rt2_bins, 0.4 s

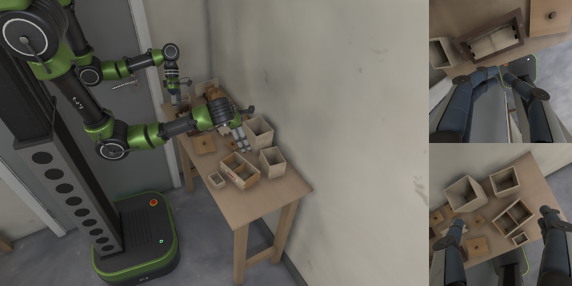R 590 -216 233, 42 0 -91, -23 -97 -11, 126, tips 0 -75 146, 12 74 147, -12 74 147. L 400 144 151, 0 0 -100, -31 -95 0, 7, tips 0 13 145, 12 -11 147, -12 -11 147. Base. Camera 279 -929 1005, 18 66 -73, 95 -30 -4

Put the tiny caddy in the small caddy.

0 128 129 128 127 128 128 0 128 128 128 128 128 128 128 128 128 128 129 128 127 128 128 239 128 128 128 128 128 128 128 128 128 139 86 120
